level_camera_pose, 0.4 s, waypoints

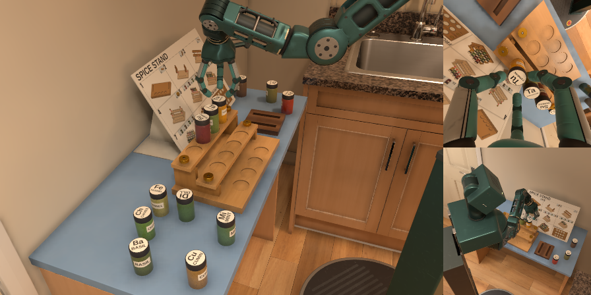R -20 479 972, -2 100 -1, -6 -1 -100, 47, tips 0 -31 152, 27 16 153, -28 16 153. Base. Camera 680, -2 57 82, 100 3 0
R495620493498600499494499400047t500500500i500500500m500500500 B500500500

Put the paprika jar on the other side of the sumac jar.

R523626519499600500494500400049t500499500i501501500m499501500
